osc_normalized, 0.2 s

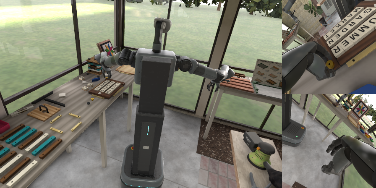R 371 -618 937, -1 -2 -100, 28 96 -2, 44, tips 17 17 124, 26 77 125, 6 77 124, -13 40 67. L 515 481 896, 0 1 -100, 36 93 1, 32, tips 17 -23 123, 26 -71 124, 6 -71 124, -13 -40 66. Base. Camera -1212 63 1744, 86 1 -51, 6 -100 8

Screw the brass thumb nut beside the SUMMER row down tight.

[0.000, 0.000, 0.000, 0.000, 0.000, 0.000, 0.09, 0.000, 0.000, 0.000, 0.000, 0.000, 0.000, 0.000, 0.000, 0.000, 0.000, 0.000, 0.000, -0.006, -0.008, -0.003, 0.000, 0.001, 0.428, 0.34, 0.000, 0.000, 0.000, 0.000, 0.000, 0.000, 0.000, 0.000, 0.000, 0.000, 0.000, 0.000, 0.000, 0.000, 0.000]
